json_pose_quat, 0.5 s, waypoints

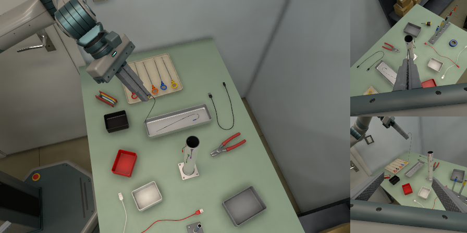R 370 -365 483, 60 69 -41, 62 -72 -31, 128. L 668 -47 455, 43 -38 -82, -67 -75 0, 2. Camera 644 -453 1063, 13 46 -88, 96 -27 0
{"right": {"position": [0.370, -0.365, 0.483], "rotation": [0.307, -0.814, -0.211, -0.446], "gripper": 0.128}, "left": {"position": [0.668, -0.047, 0.455], "rotation": [0.108, 0.891, -0.340, 0.282], "gripper": 0.002}}

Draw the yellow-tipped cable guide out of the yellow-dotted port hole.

{"right": {"position": [0.371, -0.366, 0.483], "rotation": [0.307, -0.814, -0.211, -0.447]}, "left": {"position": [0.666, -0.045, 0.462], "rotation": [0.109, 0.889, -0.343, 0.281], "gripper": 0.000}}
